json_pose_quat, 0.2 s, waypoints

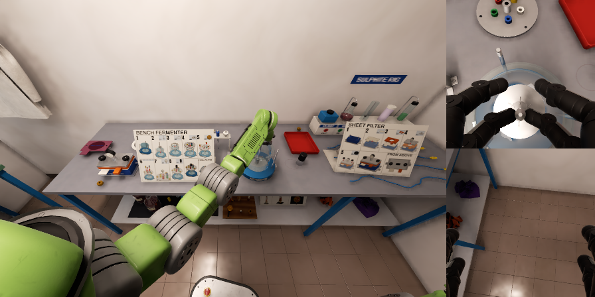R 307 -687 1111, 20 -53 -82, -94 -34 0, 126, tips 18 -74 147, 18 74 147, -18 74 147, -18 -74 147. L 766 -60 1032, 54 -9 -84, -16 -99 0, 27, tips 18 22 147, 18 -21 146, -18 -11 145, -18 11 144. Base. Camera 114 14 1583, 69 15 -70, 21 -98 0
{"right": {"position": [0.307, -0.687, 1.111], "rotation": [0.171, 0.782, -0.548, 0.244], "gripper": 0.126, "thumb": [0.018, -0.074, 0.147], "index": [0.018, 0.074, 0.147], "middle": [-0.018, 0.074, 0.147], "ring": [-0.018, -0.074, 0.147]}, "left": {"position": [0.766, -0.060, 1.032], "rotation": [0.022, 0.955, -0.076, 0.284], "gripper": 0.027, "thumb": [0.018, 0.022, 0.147], "index": [0.018, -0.021, 0.146], "middle": [-0.018, -0.011, 0.145], "ring": [-0.018, 0.011, 0.144]}, "base": [0.000, 0.000, 0.000]}

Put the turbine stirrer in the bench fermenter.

{"left": {"position": [0.766, -0.060, 1.031], "rotation": [0.022, 0.956, -0.076, 0.284], "gripper": 0.029, "index": [0.018, -0.022, 0.146], "middle": [-0.018, -0.012, 0.145], "ring": [-0.018, 0.012, 0.145]}}
